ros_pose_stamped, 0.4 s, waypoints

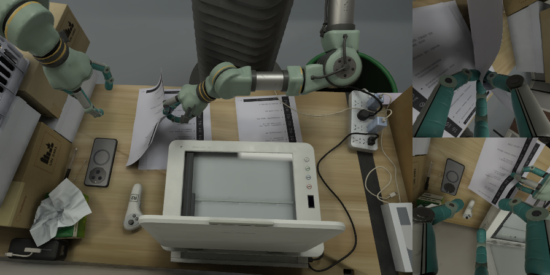R 660 -150 1070, 0 14 -99, -25 96 14, 64, tips 0 -40 146, 35 20 146, -34 20 146. L 545 -48 859, 34 -66 -67, 34 -58 74, 3, tips 0 9 146, 9 -5 146, -9 -5 146. Base. Camera 853 249 1667, -32 -18 -93, -41 91 -4
right_pose: {position: {x: 0.6603, y: -0.1496, z: 1.0700}, orientation: {x: -0.125, y: 0.990, z: 0.071, w: 0.007}}
right_gripper: {position: 0.0637}
right_thumb: {thumb_x: 0.0000, thumb_y: -0.0399, thumb_z: 0.1464}
right_index: {index_x: 0.0346, index_y: 0.0196, index_z: 0.1463}
right_middle: {middle_x: -0.0344, middle_y: 0.0202, middle_z: 0.1464}
left_pose: {position: {x: 0.5447, y: -0.0482, z: 0.8590}, orientation: {x: 0.883, y: 0.234, z: 0.088, w: 0.397}}
left_gripper: {position: 0.0034}
left_thumb: {thumb_x: 0.0000, thumb_y: 0.0090, thumb_z: 0.1460}
left_index: {index_x: 0.0088, index_y: -0.0048, index_z: 0.1459}
left_middle: {middle_x: -0.0089, middle_y: -0.0049, middle_z: 0.1457}
base: {forward: 0.0000, left: 0.0000, turn_left: 0.000}

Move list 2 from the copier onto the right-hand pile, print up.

right_pose: {position: {x: 0.6605, y: -0.1483, z: 1.0696}, orientation: {x: -0.125, y: 0.990, z: 0.071, w: 0.007}}
right_gripper: {position: 0.0639}
right_thumb: {thumb_x: 0.0000, thumb_y: -0.0404, thumb_z: 0.1462}
right_index: {index_x: 0.0348, index_y: 0.0196, index_z: 0.1462}
right_middle: {middle_x: -0.0345, middle_y: 0.0204, middle_z: 0.1463}
left_pose: {position: {x: 0.5078, y: 0.0081, z: 0.8189}, orientation: {x: 0.873, y: 0.271, z: 0.104, w: 0.392}}
left_gripper: {position: 0.0011}
left_thumb: {thumb_x: 0.0000, thumb_y: 0.0089, thumb_z: 0.1458}
left_index: {index_x: 0.0079, index_y: -0.0040, index_z: 0.1452}
left_middle: {middle_x: -0.0078, middle_y: -0.0046, middle_z: 0.1450}
base: {forward: -0.0001, left: 0.0001, turn_left: 0.000}
